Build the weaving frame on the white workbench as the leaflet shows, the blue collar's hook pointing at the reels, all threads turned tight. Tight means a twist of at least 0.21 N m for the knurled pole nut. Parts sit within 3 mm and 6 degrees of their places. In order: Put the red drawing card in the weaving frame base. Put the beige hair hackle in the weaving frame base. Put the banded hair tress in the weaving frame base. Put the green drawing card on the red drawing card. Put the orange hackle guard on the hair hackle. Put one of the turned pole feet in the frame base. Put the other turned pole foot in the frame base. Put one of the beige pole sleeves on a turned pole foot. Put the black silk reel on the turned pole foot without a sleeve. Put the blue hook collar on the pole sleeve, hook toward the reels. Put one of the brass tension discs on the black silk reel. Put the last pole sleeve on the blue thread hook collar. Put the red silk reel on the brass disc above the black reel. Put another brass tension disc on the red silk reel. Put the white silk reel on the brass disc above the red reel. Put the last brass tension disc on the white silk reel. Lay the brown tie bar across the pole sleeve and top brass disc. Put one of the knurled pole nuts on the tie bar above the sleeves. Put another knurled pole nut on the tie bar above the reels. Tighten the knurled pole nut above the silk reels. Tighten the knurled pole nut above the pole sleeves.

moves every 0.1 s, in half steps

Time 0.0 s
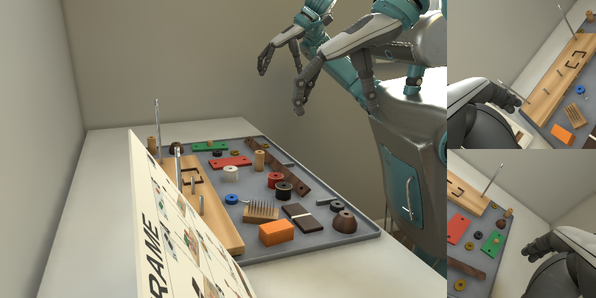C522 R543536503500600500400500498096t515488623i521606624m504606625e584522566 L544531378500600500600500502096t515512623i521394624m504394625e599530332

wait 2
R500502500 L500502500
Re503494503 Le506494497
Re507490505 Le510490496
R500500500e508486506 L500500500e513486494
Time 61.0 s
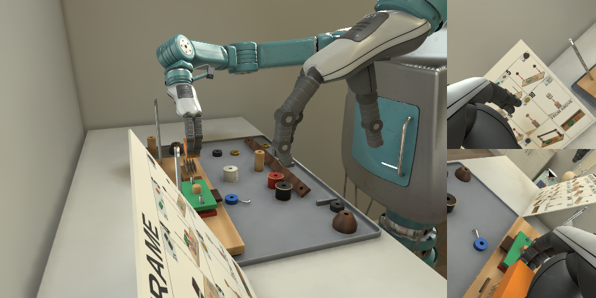C522 R480566427501600500526500403053t515512624i521580625m504580625e513527505 L529531335500600500596500528096t515512623i521394624m504394625e613503306

R491526508
R497514503
R499504501501500501500
hold
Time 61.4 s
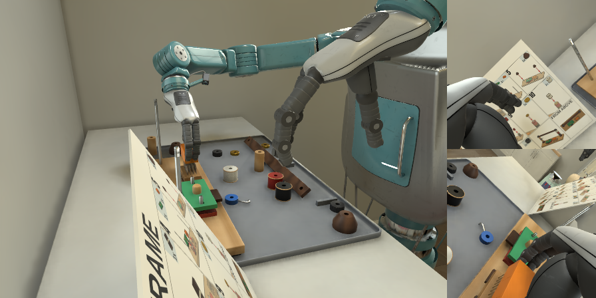C522 R479570428500600500528500404053t515512624i521580625m504580625e513528505 L529531335500600500596500528096t515512623i521394624m504394625e613503306

hold
hold
R501504501497498503500
R501508501496496504500
R501510501496498504500
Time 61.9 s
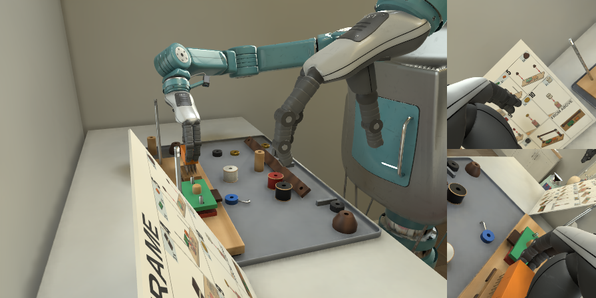C522 R479571428498600499530499405053t515512624i521580625m504580625e514529506 L529531335500600500596500528096t515512623i521394624m504394625e613503306

R500510500
R500512500
R500512500
R500512500
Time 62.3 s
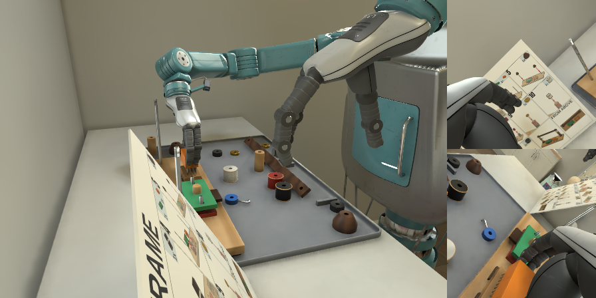C522 R479573428498600498530499405053t515512624i521580625m504580625e514531506 L529531335500600500596500528096t515512623i521394624m504394625e613503306

R500512500e499498501
R500512500
R499512501
R500512500
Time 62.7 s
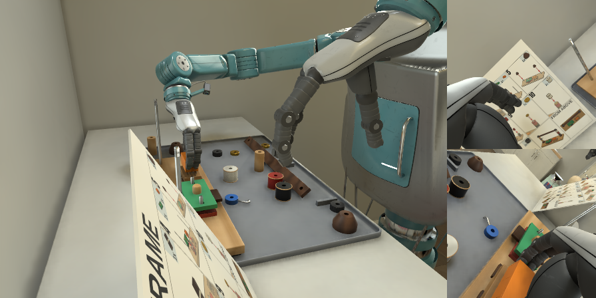C522 R479576428498600498530499405053t515512624i521580625m504580625e514531506 L529531335500600500596500528096t515512623i521394624m504394625e613503306

R500512500
R500512500
R500508500
hold
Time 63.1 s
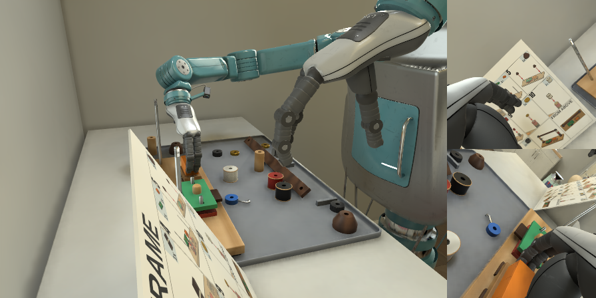C522 R479578428498600498530499405053t515512624i521580625m504580625e514532506 L529531335500600500596500528096t515512623i521394624m504394625e613503306

hold
Rt500507500i500496500m500497500
Rt500502500i500499500m500499500
Rt500499500i500501500m500501500
Rt500499500i500501500m500502500
Rt500498500i500502500m500502500
Rt500498500i500503500m500503500
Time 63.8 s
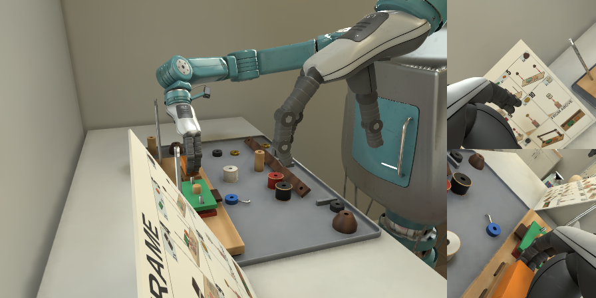C522 R479578428498600498530499405058t515509624i521582625m504582625e514532506 L529531335500600500596500528096t515512623i521394624m504394625e613503306

Rt500493500i500508500m500507500
Rt500493500i500509500m500509500
hold
hold
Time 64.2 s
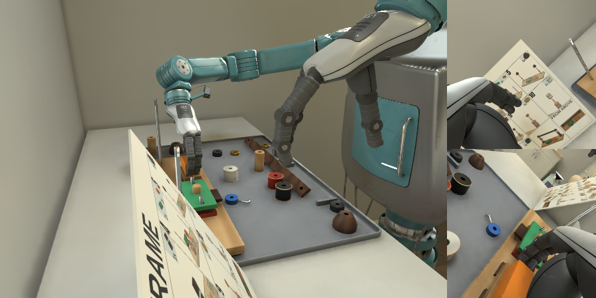C522 R479578428498600498530499405072t515503625i521590625m504590625e514532506 L529531335500600500596500528096t515512623i521394624m504394625e613503306

hold
Ri500501500
R500496500
R503478497
R513464494501502499500
R536464481502512493500
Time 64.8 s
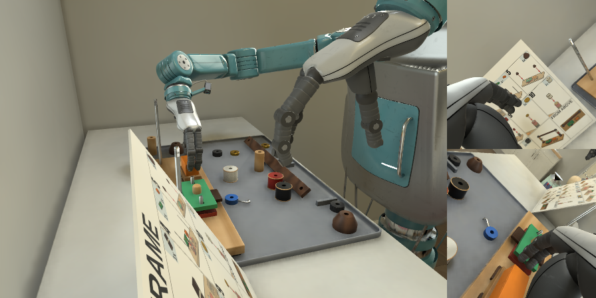C522 R480574428498600498529499404075t515502624i521592625m504591625e514530507 L529531335500600500596500528096t515512623i521394624m504394625e613503306

R560474465503524489500
R579488453502532487500
R591498448502534485500e501492507
R595504447501534483500
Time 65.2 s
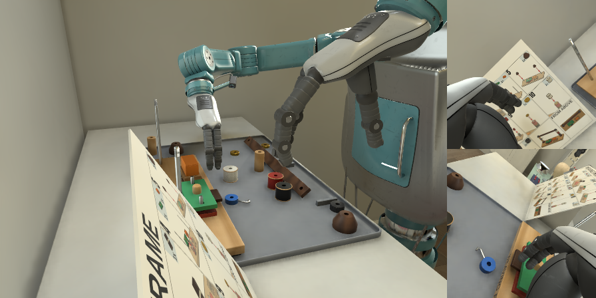C522 R496571419506600500510499400075t515502624i521592625m504591625e514529509 L529531335500600500596500528096t515512623i521394624m504394625e613503306

R593502448501534483500
R593502448499534484500
R593502448498534483500
R593502448495536483500
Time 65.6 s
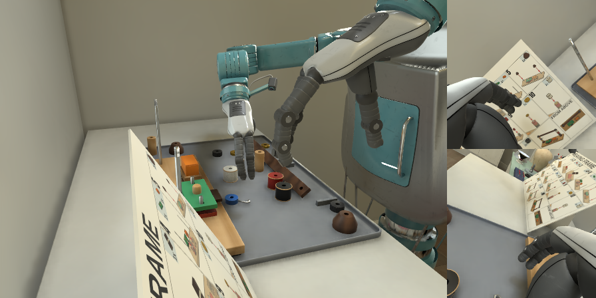C522 R515571409517599497486500401075t515502624i521592625m504591625e514528506 L529531335500600500596500528096t515512623i521394624m504394625e613503306

R593502448495536483500
R593502448495536483500
R593502448497534484500
R592502450494534484500
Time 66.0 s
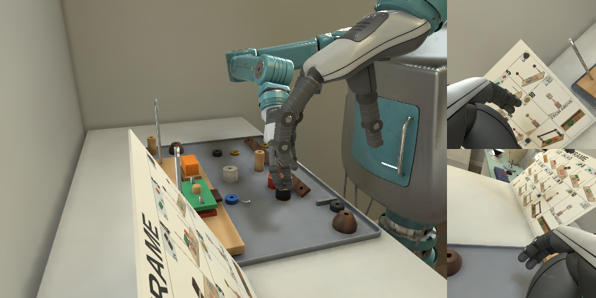C522 R535571398526596489462500408075t515502624i521592625m504591625e513531496 L529531335500600500596500528096t515512623i521394624m504394625e613503306

R593504451492534485500
R589502452491534487500e512532424
R580504457492530488500e517530426
R557512470495522491500e517528447
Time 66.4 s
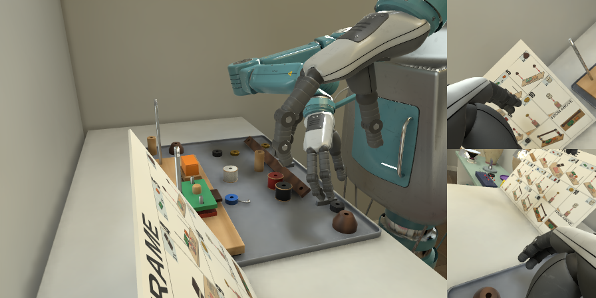C522 R554572388531592477442500419075t515502624i521592625m504591625e516537482 L529531335500600500596500528096t515512623i521394624m504394625e613503306

R531518483497512494500
R512514495
R501506499500502500500
hold
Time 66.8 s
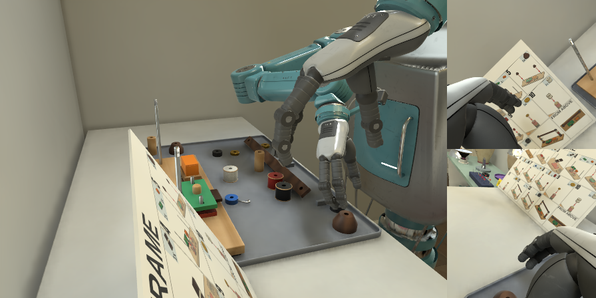C522 R558574385532591475437500422075t515502624i521592625m504591625e517541478 L529531335500600500596500528096t515512623i521394624m504394625e613503306

hold
hold
Rt500499500i499501500m500498500
Rt500496500i498505500m500483494
Rt500491500i496510500m501464479
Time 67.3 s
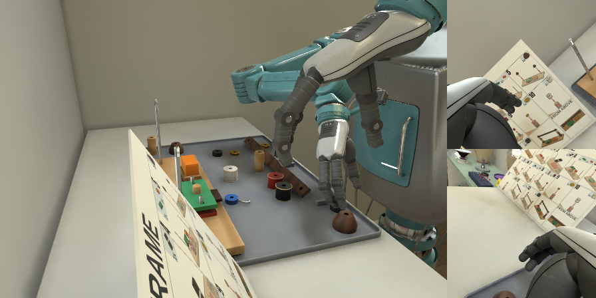C522 R558574385532591475437500422074t515500624i520595625m504581622e517541478 L529531335500600500596500528096t515512623i521394624m504394625e613503306

Rt500488499i495512499m502457458
Rt500490498i496509498m502470456
hold
hold
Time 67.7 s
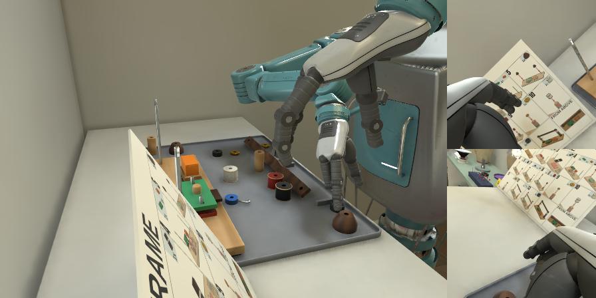C522 R558574385532591475437500422070t515489623i515604624m506544576e517541478 L529531335500600500596500528096t515512623i521394624m504394625e613503306

hold
Rm500500499
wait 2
R500506506500506500500t501511502i500494501
R498514513500512500500t501517502i500488501
R501526510500518500500t500517501i500489500
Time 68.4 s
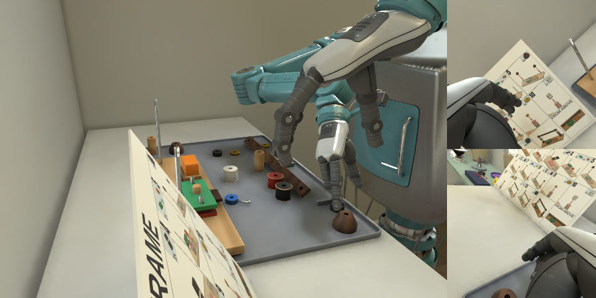C522 R557576386531591473434500425059t515496624i515597626m506544575e518542478 L529531335500600500596500528096t515512623i521394624m504394625e613503306

R501532501500520500500t500513500
R503530494500518500500t500505500i500493499
R502522490500514500500t500505500i500495500
Ri500494500
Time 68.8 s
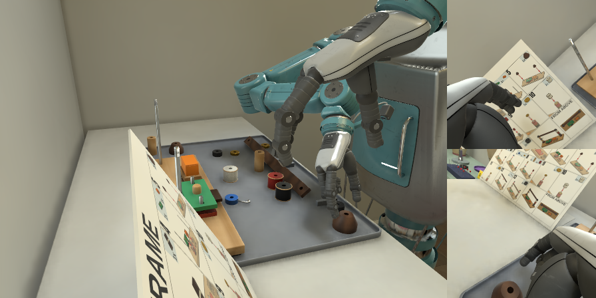C522 R558581386527591470425500434042t516508624i515586625m506544575e520547476 L529531335500600500596500528096t515512623i521394624m504394625e613503306

Ri500498500
R500500500t500507500i500494500m500500498
Rt500501500i500498500m500500499
Rt500504500i500494500m500500499
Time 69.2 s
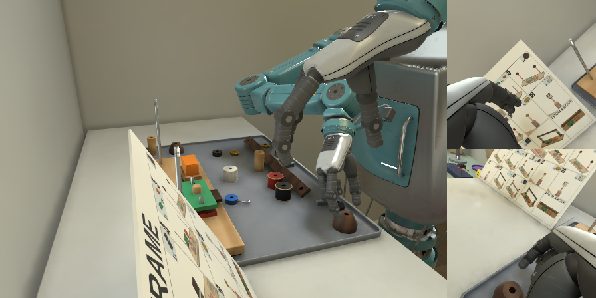C522 R558582385527591469424500435034t515513624i516582625m506544573e521548476 L529531335500600500596500528096t515512623i521394624m504394625e613503306

R500510500t500497500i500501500m500500501
R500528500t500498500
R500542500e505518509
R500544500e505516509
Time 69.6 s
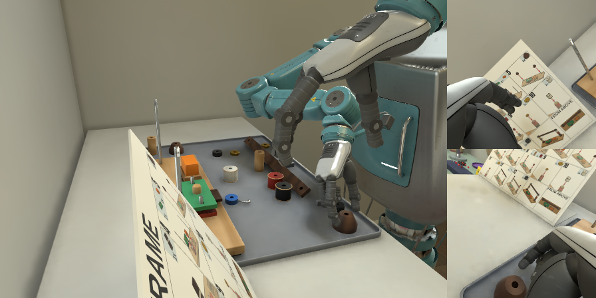C522 R558585385527591470424500435036t515512624i515582625m506544574e522550477 L529531335500600500596500528096t515512623i521394624m504394625e613503306

R499532501
hold
hold
hold
Rt499503500i499497500
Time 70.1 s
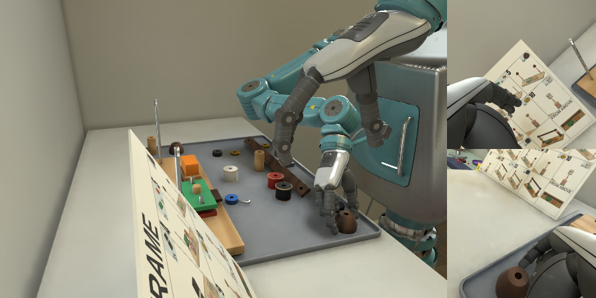C522 R558590386527591469424500434036t516512624i515581625m506544574e522551478 L529531335500600500596500528096t515512623i521394624m504394625e613503306

Rt499505500i499495500
hold
Ri500495500
Rt499504500i500495500
Ri500495500
Rt499504500i500495500
R500504500t499505500i500495500
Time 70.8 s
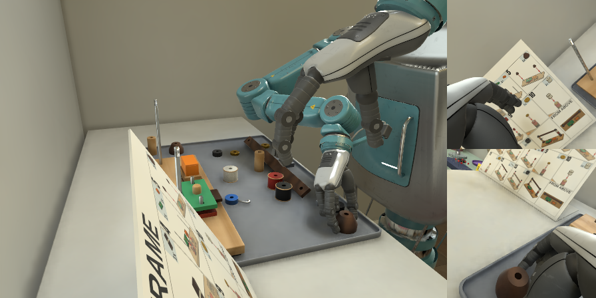C522 R558590386527591469424500435030t516515625i515576626m506544574e522551478 L529531335500600500596500528096t515512623i521394624m504394625e613503306

Ri500494500
Ri500494500
Rt499506500i500494500
Ri500493500
Rt499501499i500495499
Rt500505499i501492498m500500499
Rt500510498i501488497m500500497
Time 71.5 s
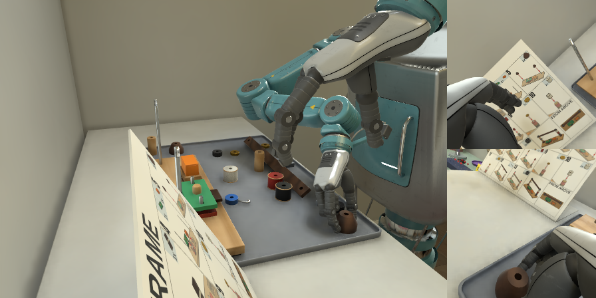C522 R557590385527591469424500435026t516517624i515572625m506544574e522551478 L529531335500600500596500528096t515512623i521394624m504394625e613503306

Rt501515498i502485497
R501500501t500515498m500500497
R497484500m500500497
R490462498m500500497
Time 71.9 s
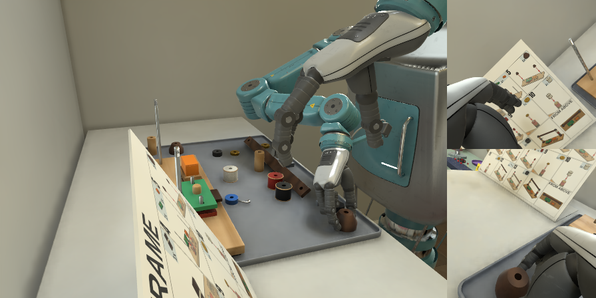C522 R557588386527591469424500435025t515518624i516572626m506544570e522551477 L529531335500600500596500528096t515512623i521394624m504394625e613503306

R466440493500504500500t501510498i501490498m500500497
R440432487500506500500t501506499i500494499m500500497e477450504
R420428486500508500500m500500497e477444510
R414428486500508500500m500500497e480446510
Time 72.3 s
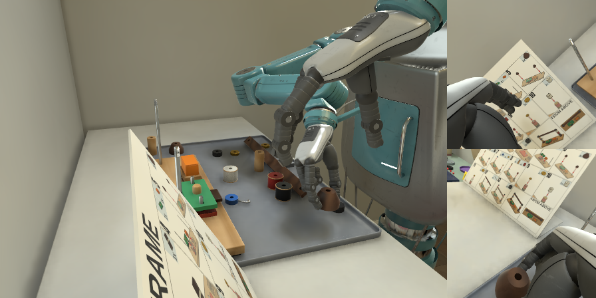C522 R544574383526591468422501438026t515517624i515572626m506544566e518542478 L529531335500600500596500528096t515512623i521394624m504394625e613503306

R413428484500508500500e484450509
R413428484500508500500e487452504
R413428484499510501500e490452501
R413430484499510501500e492454497
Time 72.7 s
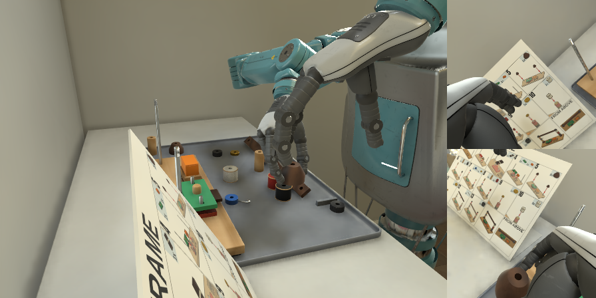C522 R526560380523591467418500443026t515517624i515572626m506544565e515532479 L529531335500600500596500528096t515512623i521394624m504394625e613503306

R412432483500508500500e495456491
R410434481500508500500e498458486
R409436477500510500500e503460479
R408442475499510501500e504458475
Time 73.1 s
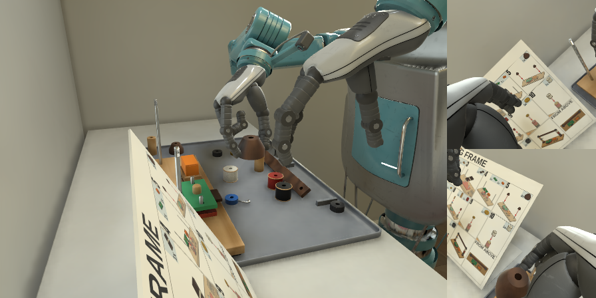C522 R507546375522591466414501448026t515517624i515572626m506544565e515523476 L529531335500600500596500528096t515512623i521394624m504394625e613503306

R404448474499508501500t501508499i501493499e507462466
R401452474499508501500
R404458471500510500500t501509499i501491498
R412470471500510500500t501510499i501490498m500501499e524456443
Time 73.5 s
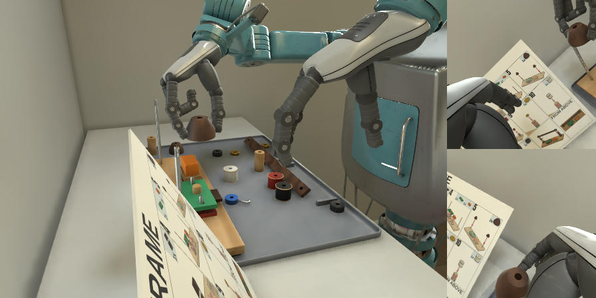C522 R488537369520591464412501453026t516517624i515572625m506544565e517515468 L529531335500600500596500528096t515512623i521394624m504394625e613503306

R437496478t501512499i501489498e519462461
R462518488500504503500t501513498i502488498m500501498e511482485
R483522496t501514497i502487497e503498497
Rt500510498i501490498
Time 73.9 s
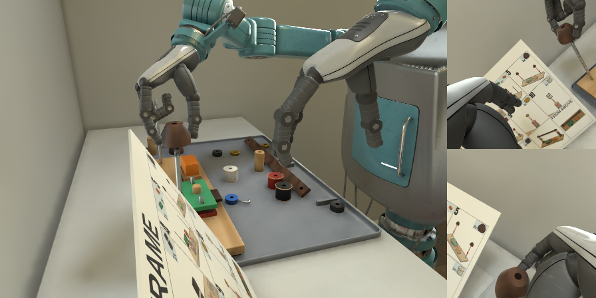C522 R481539367519591464411501455026t516518624i516572626m506545563e520510462 L529531335500600500596500528096t515512623i521394624m504394625e613503306

Rt500506499i500493499
Ri500494499m500500501
Rm500499502
R500502500
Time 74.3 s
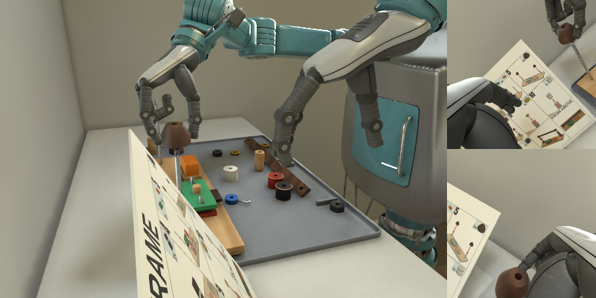C522 R481539367519591464411501455026t516517624i515572626m506545564e520510462 L529531335500600500596500528096t515512623i521394624m504394625e613503306

R501506501500500503500
R503510500
R501512501e497498506
R500512500e498494504
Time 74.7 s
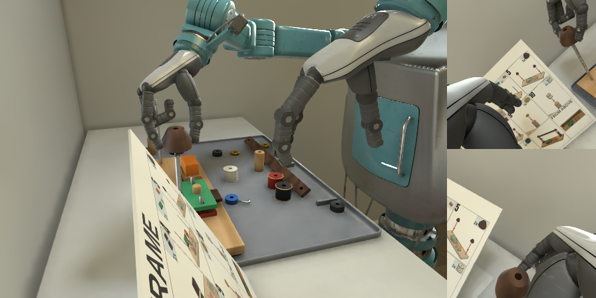C522 R481541367517592464411499455026t516517624i515572626m506544565e519511463 L529531335500600500596500528096t515512623i521394624m504394625e613503306

R500510500e499494501
R500508500
hold
hold
hold
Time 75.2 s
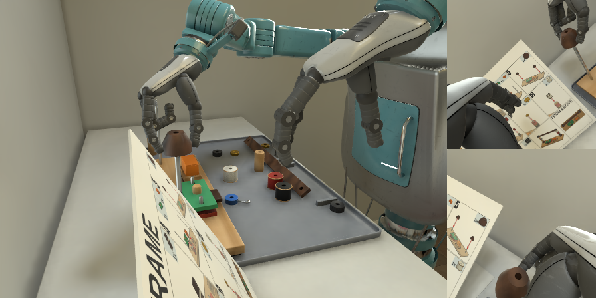C522 R481542367517592464411499455026t516517624i515572626m506544565e519510464 L529531335500600500596500528096t515512623i521394624m504394625e613503306

R500512500
R500528500e497506503
R500546500
R500560500
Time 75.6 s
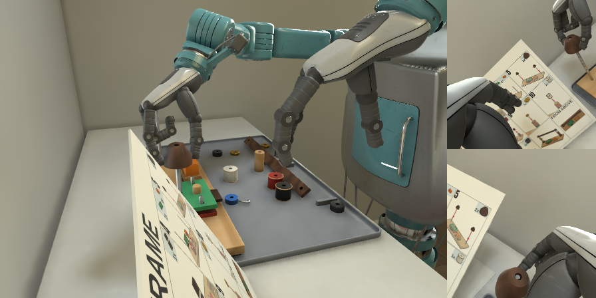C522 R481549367517592464411499455026t516517624i515572626m506544565e519512465 L529531335500600500596500528096t515512623i521394624m504394625e613503306

R500570500
R500576500
R500578500
R500578500e501536499
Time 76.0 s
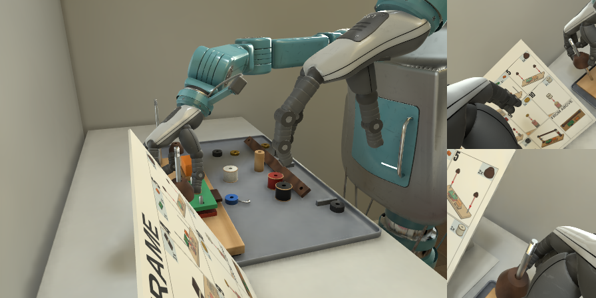C522 R481565367518592464411500455026t516517624i515572626m506544565e518520465 L529531335500600500596500528096t515512623i521394624m504394625e613503306

R500576500e503534497
R501574501e504536496
R501570501e506536495
R500560500
